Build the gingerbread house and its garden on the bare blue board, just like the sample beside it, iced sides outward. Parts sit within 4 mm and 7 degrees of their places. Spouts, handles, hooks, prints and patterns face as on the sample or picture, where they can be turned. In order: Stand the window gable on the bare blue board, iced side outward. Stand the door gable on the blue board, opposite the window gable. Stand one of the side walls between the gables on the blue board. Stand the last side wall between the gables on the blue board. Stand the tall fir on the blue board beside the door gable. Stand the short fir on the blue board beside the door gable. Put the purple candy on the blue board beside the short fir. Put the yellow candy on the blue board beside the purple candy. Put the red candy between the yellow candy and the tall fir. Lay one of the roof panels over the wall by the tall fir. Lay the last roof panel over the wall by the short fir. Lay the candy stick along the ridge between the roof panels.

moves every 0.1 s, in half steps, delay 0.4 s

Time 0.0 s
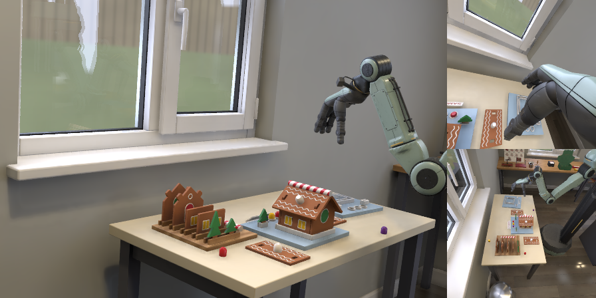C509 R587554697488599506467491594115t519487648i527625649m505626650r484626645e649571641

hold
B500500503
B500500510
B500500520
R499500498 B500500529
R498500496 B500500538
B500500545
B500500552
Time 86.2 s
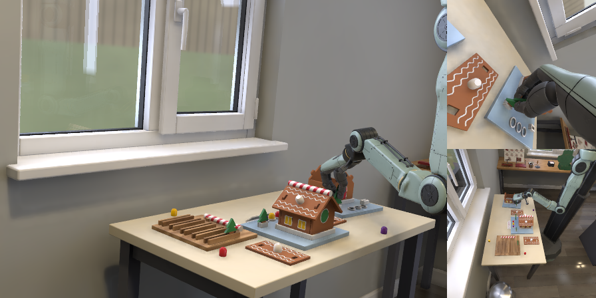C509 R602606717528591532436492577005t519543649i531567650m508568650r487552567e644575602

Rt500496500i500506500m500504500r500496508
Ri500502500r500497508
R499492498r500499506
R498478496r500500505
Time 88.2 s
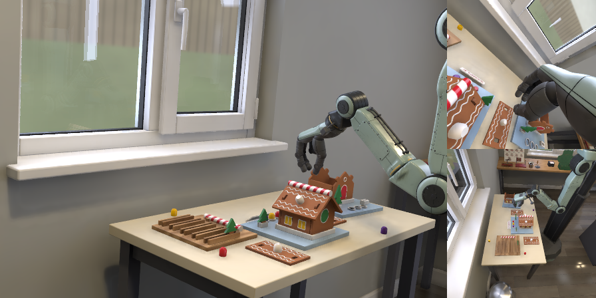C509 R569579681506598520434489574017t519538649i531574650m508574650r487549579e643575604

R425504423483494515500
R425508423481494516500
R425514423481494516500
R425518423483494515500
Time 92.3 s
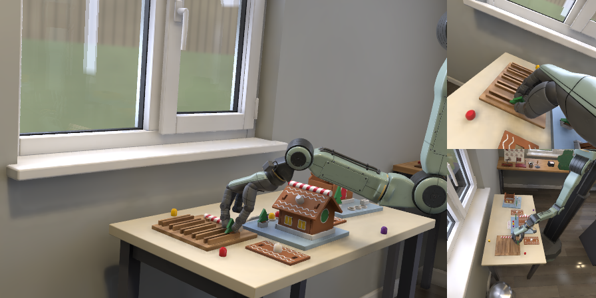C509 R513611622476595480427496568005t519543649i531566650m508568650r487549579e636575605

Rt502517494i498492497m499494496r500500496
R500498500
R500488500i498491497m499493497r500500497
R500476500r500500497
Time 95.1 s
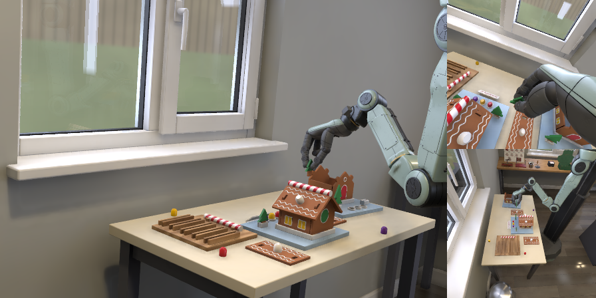C509 R576578692473595481431495572001t519545648i531564650m508566649r487551568e639574615

R583516571
R580518570502504499500
R580520570501504497500
R580524570501504497500
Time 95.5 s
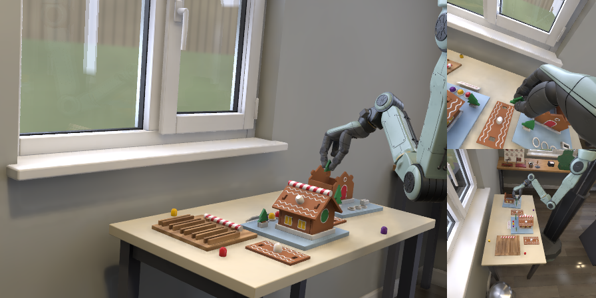C509 R594580708473595482433495574001t519545648i531564650m508566649r487551568e640573624

R579530568
R579534567
R572538563
R562542555
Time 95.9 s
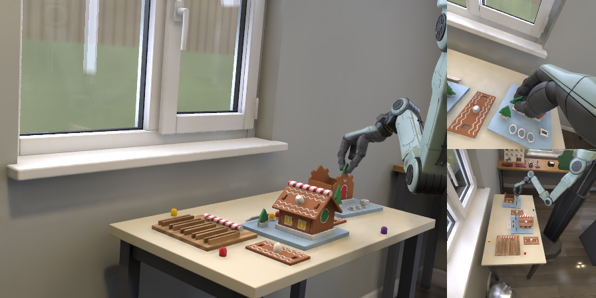C509 R614585726473595483436495576001t519545648i531564650m508566649r487551568e646569637

R544544541
R528544526
R513538514
R504530505
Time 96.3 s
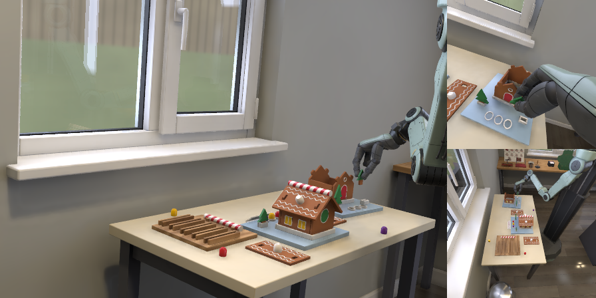C509 R630594739473595483436495577001t519545648i531564650m508566649r487551568e652565648

R500520500i498491497m500494498r500501500
R499512498
R497508499
R498506501
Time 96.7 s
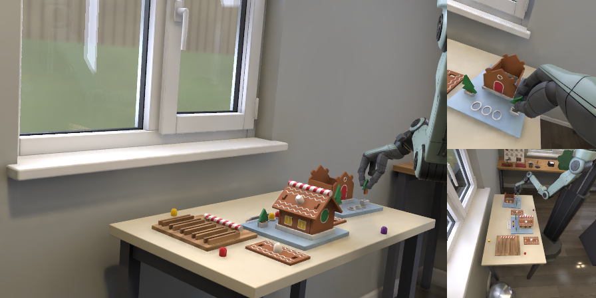C509 R634602743473595483436495577001t519545648i531564650m508566649r487551568e654563650

hold
hold
hold
R501498497500504500500
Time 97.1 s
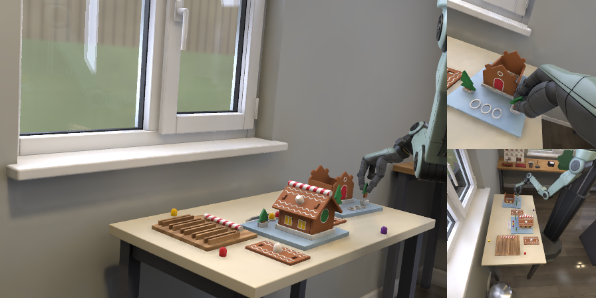C509 R634604743473595484436495577001t519545648i531564650m508567650r487552568e653564649

R501498497501508502500
R501500497503512501500
R499498498503512501500
R499498498501510502500
R500500500501508502500
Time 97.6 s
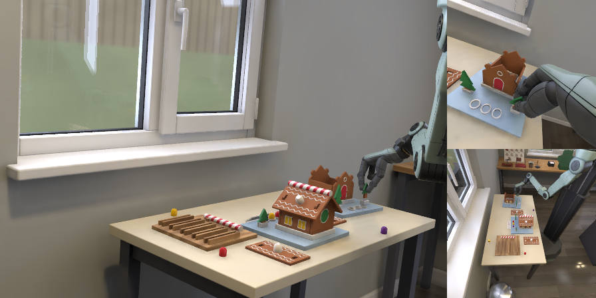C509 R634604743473595484438495578001t519545648i531564650m508567650r487552568e653564648

R502502499503506501500
R502502499502504499500
R499502498
hold
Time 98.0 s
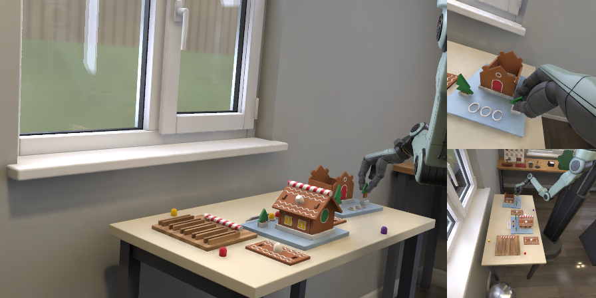C509 R634604743470595488444493583001t519545648i531564650m508567650r487552568e652566645

R500502500
hold
R500500500
Rt502514495m499493496
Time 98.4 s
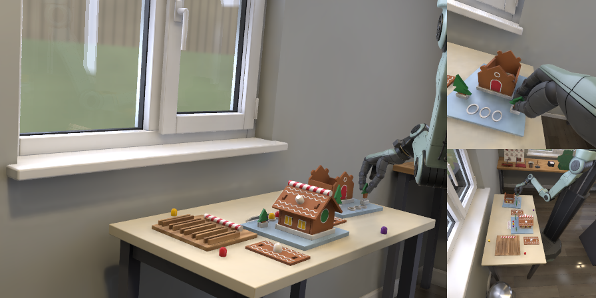C509 R634605743470595489446493584001t519545648i531564650m508567650r487552568e652567643

hold
R500502500
R501504502501498502500
R501508502
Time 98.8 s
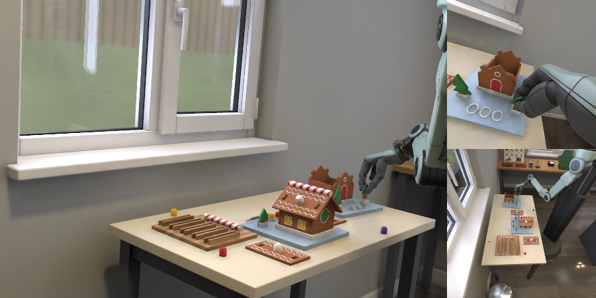C509 R634605743470595489446493584001t519545648i531564650m508567650r487552568e652567643

R500510500
R499510498
R499510498
R500510500
